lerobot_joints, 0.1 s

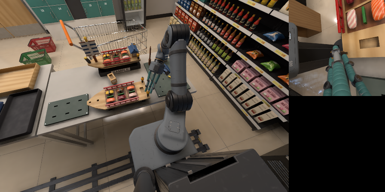R joints 33 -22 41 103 -6 96 -172, 404 -9 112, -55 50 -67, 80 54 -25, 27. Torso joints 724. Base. Camera 6 148 727, 50 -16 -85, -30 -95 0
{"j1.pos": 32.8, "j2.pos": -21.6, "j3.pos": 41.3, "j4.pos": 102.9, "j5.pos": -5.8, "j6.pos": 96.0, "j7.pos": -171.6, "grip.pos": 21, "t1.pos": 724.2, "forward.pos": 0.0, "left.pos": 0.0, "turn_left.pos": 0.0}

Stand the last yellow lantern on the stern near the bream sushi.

{"j1.pos": 32.7, "j2.pos": -21.4, "j3.pos": 42.0, "j4.pos": 102.4, "j5.pos": -5.7, "j6.pos": 95.8, "j7.pos": -171.6, "grip.pos": 0, "t1.pos": 724.2, "forward.pos": 0.0, "left.pos": 0.0, "turn_left.pos": 0.0}
